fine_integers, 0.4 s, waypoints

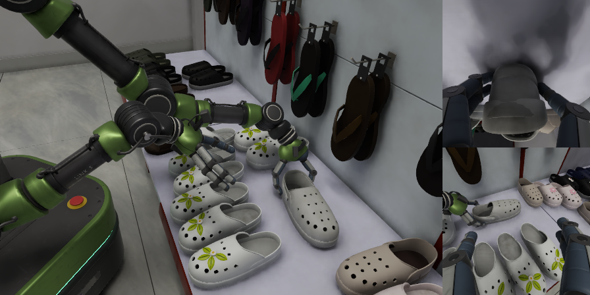R 503 291 382, 79 22 -57, 33 -94 10, 126, tips 0 -75 145, 12 74 147, -12 74 147. L 636 512 176, 26 -43 -86, 90 42 6, 68, tips 0 41 145, 12 -43 147, -12 -45 147. Camera 738 -291 865, -33 75 -57, 92 40 1
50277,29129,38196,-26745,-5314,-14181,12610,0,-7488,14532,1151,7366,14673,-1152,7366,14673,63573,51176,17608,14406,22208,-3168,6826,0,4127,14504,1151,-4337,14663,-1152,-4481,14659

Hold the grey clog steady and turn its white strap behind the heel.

50276,29129,38196,-26694,-5387,-14149,12610,0,-7587,14520,1152,7361,14675,-1151,7361,14675,63653,51235,17579,14403,22233,-3089,7998,0,5006,14504,1151,-5064,14696,-1152,-5206,14684
